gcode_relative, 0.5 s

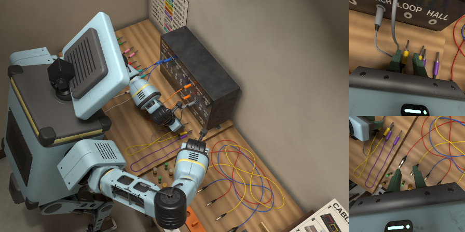R 474 -306 175, 26 27 -93, 70 -71 -1, 30. L 558 -85 40, 57 0 -82, -2 -100 -1, 30. Base. Camera -11 -792 1519, 32 43 -84, 84 -53 5

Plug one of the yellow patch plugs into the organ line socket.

T2 G91 G1 X-0.1 Y0.6 Z-8.6 A-0.3 B-0.3 C0.5 S18.0
